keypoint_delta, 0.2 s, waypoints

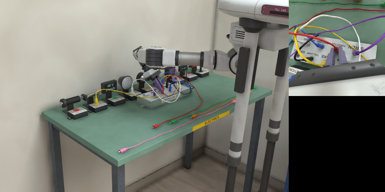R 99 661 1794, 53 81 -25, -42 0 -91, 12. Base. Camera 732, 0 37 93, 100 -1 0

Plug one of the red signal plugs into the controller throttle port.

R500514500495501489505501511 B500500500
